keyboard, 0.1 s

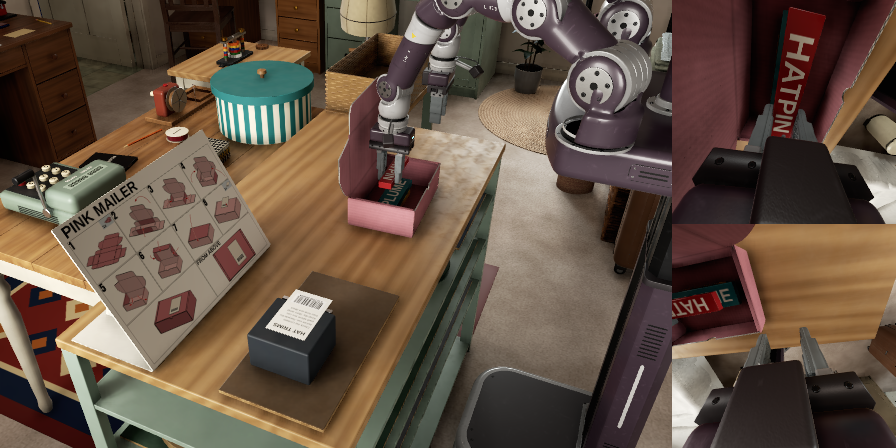R 258 648 1467, -1 100 1, 36 0 93, 44. L 126 722 1283, -1 100 0, 93 0 -37, 31. Base. Camera 1689, 0 56 83, 100 0 0

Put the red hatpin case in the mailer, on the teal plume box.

L> f1 x3
